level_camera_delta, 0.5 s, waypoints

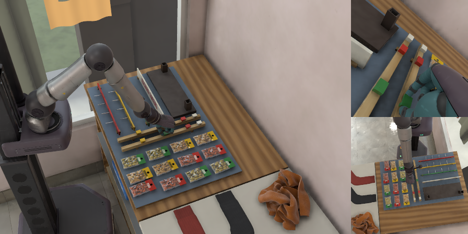R -32 1448 1314, 0 100 0, 92 0 38, 7, tips 15 32 125, 15 63 125, 6 44 70, -10 40 62, -21 39 55. Base. Camera 1501, 1 72 70, 100 -1 0

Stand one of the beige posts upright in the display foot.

R509424517501503483493t502517495i503484495m500500495r500501496l499501496 B500500500
